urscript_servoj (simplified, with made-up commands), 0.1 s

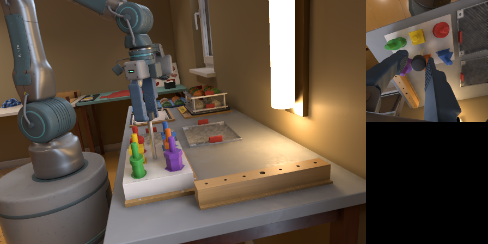R joints 34 -5 126 1 58 8, 323 -191 180, 2 0 -100, 66 75 1, 43. Torso joints 106. Base. Camera 197 -886 336, 28 92 -26, 94 -32 -11
servoj([0.5865, -0.0901, 2.2051, 0.0131, 1.0057, 0.1328])
rq_move(133)
set_torso([0.106])
set_base([0.000, 0.000, 0.0000])

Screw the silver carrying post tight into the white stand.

servoj([0.5985, -0.1065, 2.2211, 0.0237, 1.0171, -0.4124])
